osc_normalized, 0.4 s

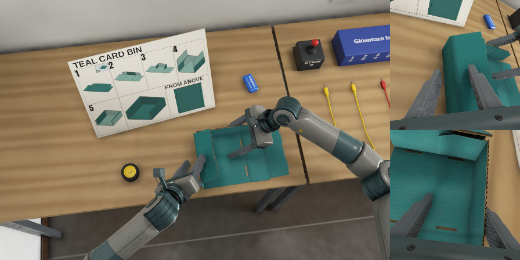R 717 44 820, 1 58 -81, 100 0 1, 80. L 650 175 885, 65 -44 -62, 0 -82 57, 48. Base. Camera 308 228 2096, 35 -6 -94, -16 -99 0

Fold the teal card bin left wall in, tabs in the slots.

[0.000, 0.000, 0.000, 0.000, 0.000, 0.000, -0.25, 0.004, -0.109, -0.094, 0.290, -0.004, -0.010, 0.25, 0.000, 0.000, 0.000]
